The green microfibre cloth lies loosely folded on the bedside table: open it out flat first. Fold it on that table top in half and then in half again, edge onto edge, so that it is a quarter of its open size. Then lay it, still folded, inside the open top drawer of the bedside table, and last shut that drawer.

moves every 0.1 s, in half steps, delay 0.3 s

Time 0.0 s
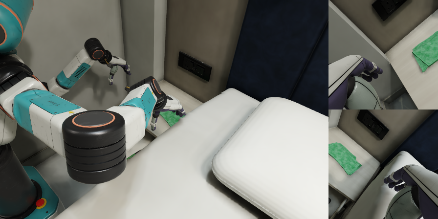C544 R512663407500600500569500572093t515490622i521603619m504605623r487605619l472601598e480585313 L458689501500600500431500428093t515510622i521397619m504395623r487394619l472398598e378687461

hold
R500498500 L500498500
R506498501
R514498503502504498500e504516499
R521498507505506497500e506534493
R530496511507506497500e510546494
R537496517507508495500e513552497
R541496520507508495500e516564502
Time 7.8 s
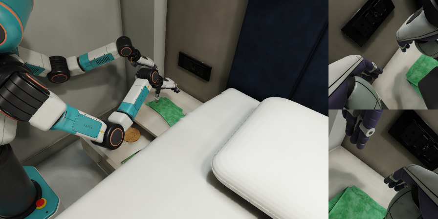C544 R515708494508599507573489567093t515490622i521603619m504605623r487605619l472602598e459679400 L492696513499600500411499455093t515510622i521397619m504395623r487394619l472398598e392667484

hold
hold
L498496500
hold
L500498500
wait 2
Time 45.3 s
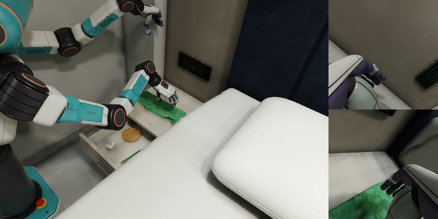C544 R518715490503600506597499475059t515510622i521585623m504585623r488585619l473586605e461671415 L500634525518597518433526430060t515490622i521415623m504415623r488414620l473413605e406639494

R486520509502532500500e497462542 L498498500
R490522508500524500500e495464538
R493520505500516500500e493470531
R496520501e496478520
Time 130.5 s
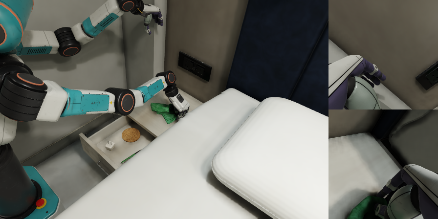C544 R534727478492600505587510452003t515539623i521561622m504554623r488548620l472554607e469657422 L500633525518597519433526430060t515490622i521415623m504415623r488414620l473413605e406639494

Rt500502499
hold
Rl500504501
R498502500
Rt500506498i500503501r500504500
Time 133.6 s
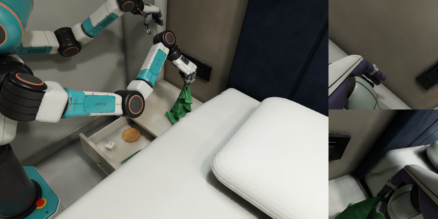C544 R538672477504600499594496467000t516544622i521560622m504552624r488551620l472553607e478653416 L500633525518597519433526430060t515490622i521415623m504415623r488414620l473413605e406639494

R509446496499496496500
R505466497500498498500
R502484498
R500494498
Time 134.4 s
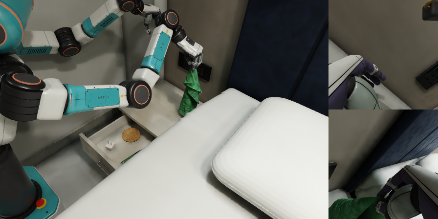C544 R542651475508600498596492473000t516544622i521560622m504552624r488551620l472553607e484644416 L500633525518597518433526430060t515490622i521415623m504415623r488414620l473413605e406639494

hold
hold
hold
hold
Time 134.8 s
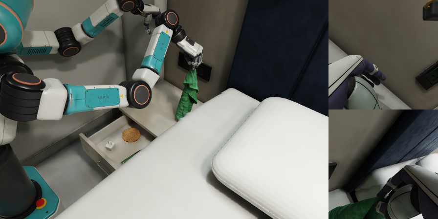C544 R542651475508600498596492473000t516544622i521560622m504552624r488551620l472553607e484644416 L500633525518597519433526430060t515490622i521415623m504415623r488414620l473413605e406639494

hold
hold
hold
hold
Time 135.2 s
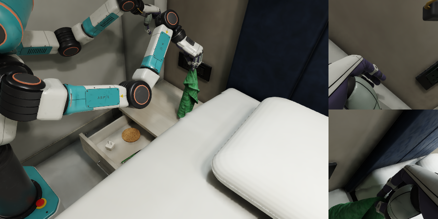C544 R542651475508600498596492473000t516544622i521560622m504552624r488551620l472553607e484644416 L500633525518597519433526430060t515490622i521415623m504415623r488414620l473413605e406639494

hold
hold
hold
hold
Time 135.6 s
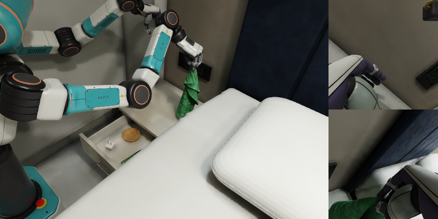C544 R542651475508600498596492473000t516544622i521560622m504552624r488551620l472553607e484644416 L500633525518597519433526430060t515490622i521415623m504415623r488414620l473413605e406639494

hold
hold
hold
hold
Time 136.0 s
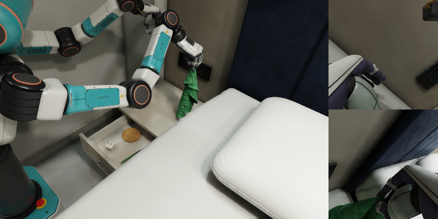C544 R542651475508600498596492473000t516544622i521560622m504552624r488551620l472553607e484644416 L500633525518597519433526430060t515490622i521415623m504415623r488414620l473413605e406639494

hold
hold
hold
hold
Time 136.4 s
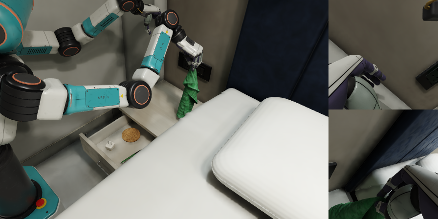C544 R542651475508600498596492473000t516544622i521560622m504552624r488551620l472553607e484644416 L500633525518597518433526430060t515490622i521415623m504415623r488414620l473413605e406639494

hold
hold
hold
hold
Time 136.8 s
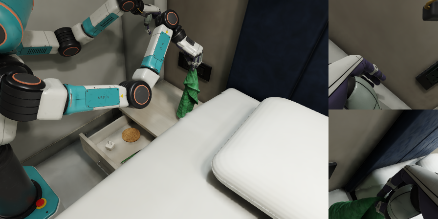C544 R542651475508600498596492473000t516544622i521560622m504552624r488551620l472553607e484644416 L500633525518597519433526430060t515490622i521415623m504415623r488414620l473413605e406639494

hold
hold
hold
hold
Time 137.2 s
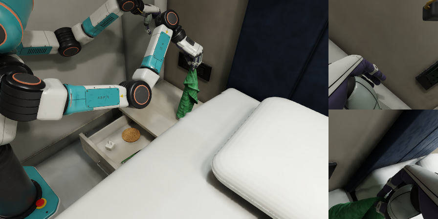C544 R542651475508600498596492473000t516544622i521560622m504552624r488551620l472553607e484644416 L500633525518597519433526430060t515490622i521415623m504415623r488414620l473413605e406639494

hold
hold
hold
hold
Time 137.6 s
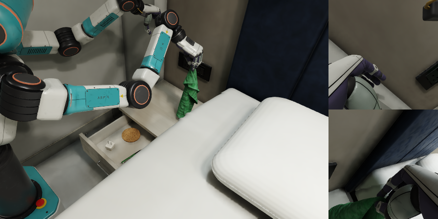C544 R542651475508600498596492473000t516544622i521560622m504552624r488551620l472553607e484644416 L500633525518597519433526430060t515490622i521415623m504415623r488414620l473413605e406639494

hold
hold
hold
hold
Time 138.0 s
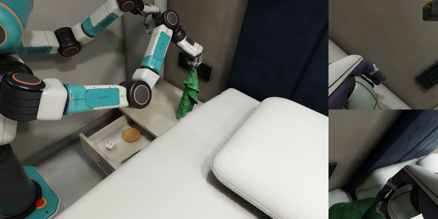C544 R542651475508600498596492473000t516544622i521560622m504552624r488551620l472553607e484644416 L500633525518597519433526430060t515490622i521415623m504415623r488414620l473413605e406639494

hold
hold
hold
hold
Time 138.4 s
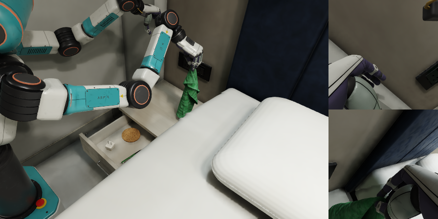C544 R542651475508600498596492473000t516544622i521560622m504552624r488551620l472553607e484644416 L500633525518597519433526430060t515490622i521415623m504415623r488414620l473413605e406639494

R491504502500498500500 L498486502
R482512506 L495470503
R471522512500496500500 L493452505
R460530515500494498500 L492442506
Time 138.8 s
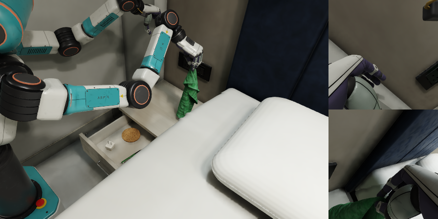C544 R542651475508600498596492473000t516544622i521560622m504552624r488551620l472553607e484644416 L500633525518597519433526430060t515490622i521415623m504415623r488414620l473413605e406639494

R452538520499492496500 L493444505
R448546521499490496500 L495456503
R446554521499488494500 L498476502
R448556519500486490500 L498490500
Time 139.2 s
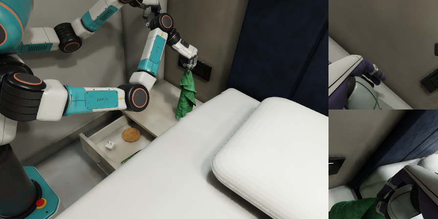C544 R536656478509600498597491476000t516544622i521561622m504552624r488551620l472553607e481648416 L499624527518597518433526430060t515490622i521415623m504415623r488414620l473413605e408633496

R448558519498484489500
R446558521498484489500e478540481
R446558521498484489500t500511495
R448558519500484492500
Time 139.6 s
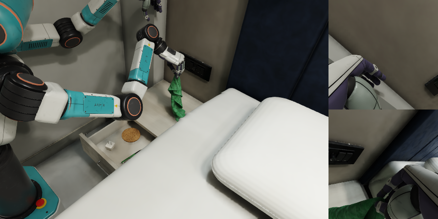C544 R525668482515599499598485485000t516544622i521561622m504552624r488551620l472553607e475659414 L498618527518597518433526430060t515490622i521415623m504415623r488414620l473413605e409629496

R446558521499486494500
R446558521499490496500
R448556519500494500500
R450556519501498504500
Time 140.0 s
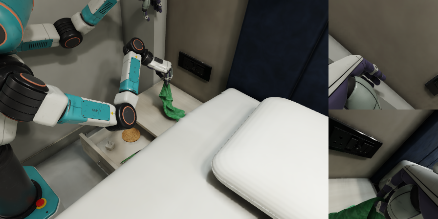C544 R514681487522597500597478497000t516544621i521561622m504552624r488551620l472553607e470667410 L498618527518597518433526430060t515490622i521415623m504415623r488414620l473413605e409630496

R448556521501500504500
R448558519499500504500e469512511
R450556519499500506500e471508512
R450556521501500506500
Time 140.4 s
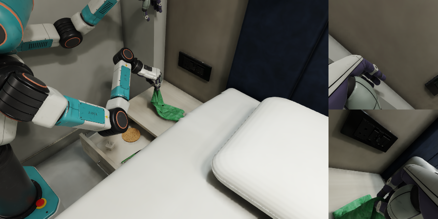C544 R502694492523597501597477502000t517544621i521561622m504552624r488551620l472553607e462673410 L498618527518597519433526430060t515490622i521415623m504415623r488414620l473413605e409630496

R450554519501500504500
R455550518501500504500e479504512
R460544515e493496513
R464538514e497492512
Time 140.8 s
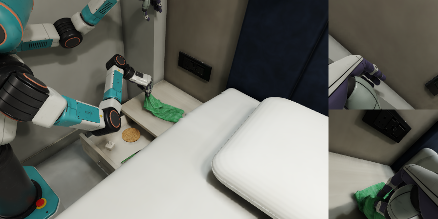C544 R491707496519598500598481502000t517544621i521561622m504552624r488551620l472553607e455675413 L498618527518597519433526430060t515490622i521415623m504415623r488414620l473413605e409629496

R466536513e497492514
R471532512e497492514
R477524509e497492512
R485514505e498494508
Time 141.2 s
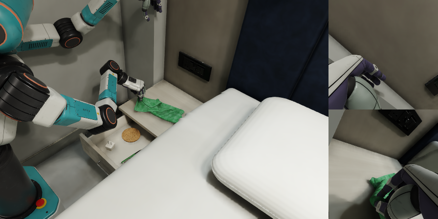C544 R481717500518598501598482502000t517544621i521561622m504552624r488551620l472553607e451675416 L498618527518597519433526430060t515490622i521415623m504415623r488414620l473413605e409629496

R493506503
hold
hold
hold
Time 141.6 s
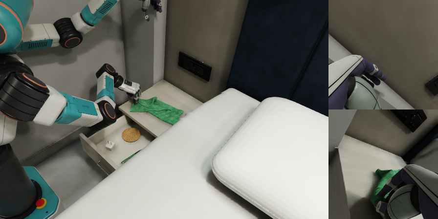C544 R476723502518598501598482502000t517544621i521561622m504552624r488551620l472553607e451674419 L498618527518597519433526430060t515490622i521415623m504415623r488414620l473413605e409629496

Rt500508496i500499500m500496497r500502500l500502500
Rt499496499i500504501m499507500r500507500l499508501e508496502
Rt499483500i500509501m500516499r500516501l499515501
Rt498478502i500510501m500518500r500516500l500517501
Rt499481501i500508500m501511499l501511500
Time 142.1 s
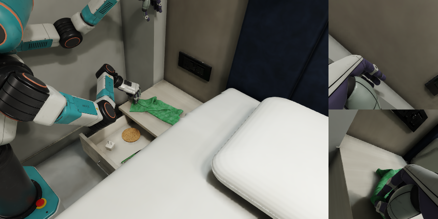C544 R476724502517598501598483502000t517544621i521561622m504552624r488552620l472553607e450673419 L498618527518597518433526430060t515490622i521415623m504415623r488414620l473413605e409629496

Rt499490500i500504500m500508499r500507499l501508499
Rt500497500r500505499
Rm500503500
Rl501501500
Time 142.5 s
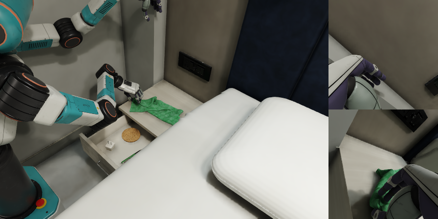C544 R476723502517598501598483502029t515526622i521571623m504569623r488568620l472570608e451673419 L498618527518597518433526430060t515490622i521415623m504415623r488414620l473413605e409630496

Rl500501500
hold
R498498500e508494502
R496498499e512490503
R498496500l501499500e510492502
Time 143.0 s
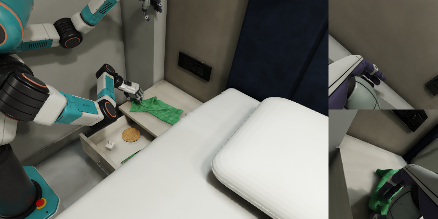C544 R476724502517599501598483502035t515523622i521573623m504573623r488573619l472575607e451673419 L498618527518597519433526430060t515490622i521415623m504415623r488414620l473413605e409630496

R498492502l501500500e509492504
R495486503500498502500e514492503
R493476505499496506500e514492501
R491466504500496510500e514490501
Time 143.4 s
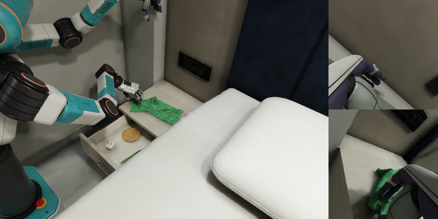C544 R476723502517598501598483502035t515523622i521573623m504573623r488573619l472575607e453672419 L498618527518597519433526430060t515490622i521415623m504415623r488414620l473413605e409629496

R496458499500494510500
R504456491497492512500
R517456479497488514500
R533454464496482516500
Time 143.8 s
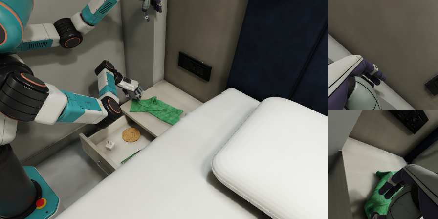C544 R474719503513599501599487504035t515523622i521573623m504573623r488573619l473575607e456670420 L498618527518597518433526430060t515490622i521415623m504415623r488414620l473413605e409629496

R544456452496478516500
R546456449496478516500
R546456449496478516500e558486442
R546458451496480516500e556480445
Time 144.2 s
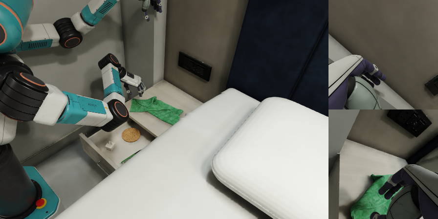C544 R477709498503600500599497514035t515523622i521573623m504573623r488573619l473575607e465669413 L498618527518597518433526430060t515490622i521415623m504415623r488414620l473413605e409629496

R538464459497484514500
R527474473498488510500
R514486485499492506500
R506494493
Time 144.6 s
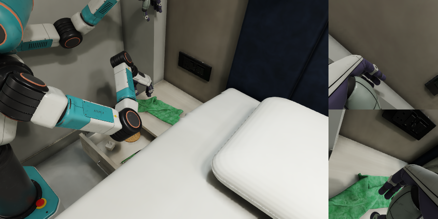C544 R488699486490599496594510532035t515523622i521573623m504573623r488573619l473575607e479665398 L498618527518597518433526430060t515490622i521415623m504415623r488414620l473413605e409629496

hold
hold
hold
hold
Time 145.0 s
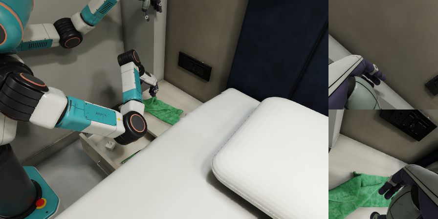C544 R491696483487599495592514536035t515523622i521573623m504573623r488573619l473575607e481665395 L498618527518597518433526430060t515490622i521415623m504415623r488414620l473413605e409629496

Re478522505
Re452542512
Re441548515
R500498500e439544517
Re436540520
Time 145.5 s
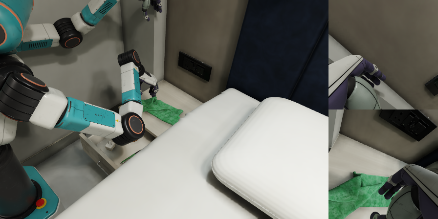C544 R491696483487599495592514536035t515523622i521573623m504573623r488573619l473575607e479666396 L498618527518597518433526430060t515490622i521415623m504415623r488414620l473413605e409630496

Re433534524
Re433530526
Re446520521
hold
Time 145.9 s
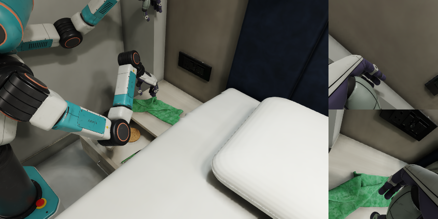C544 R491696483486599495592514536035t515523622i521573623m504573623r488573619l473575607e462678401 L498618527518597519433526430060t515490622i521415623m504415623r488414620l473413605e409629496

hold
hold
hold
R512502494500504498500t500501500m500499500l500497500e512498492 L498508498500498500500t500499500i500501500m500501500
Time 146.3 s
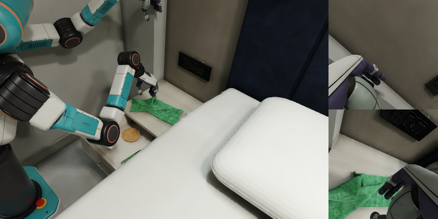C544 R491696483487599495592514536035t515523622i521573623m504573623r488573619l473575607e455680404 L498618527518597518433526430060t515490622i521415623m504415623r488414620l473413605e409629496

R527506488500510498500r500497500e529492482 L497520495498496502500t500495500i500504500m500504500r500503500l500504501
R548514478500518498500t500506499i500498500m500498500e545486473 L498538489497494503500t500492500i500508500m500508500r500507500l500507502
R566518470500524498500t500502500i500499500r500500501e554482469 L497548485495492505500t500489500i500510500m500510500r500510500l500510502
R577522466500528498500r500499500e550482470 L496560483495490505500i500511500m500511500r500511500l500509502
R579520467502530498500i500499500m500499500 L494564482495488505500i500505500m500505500r500505500l500503501
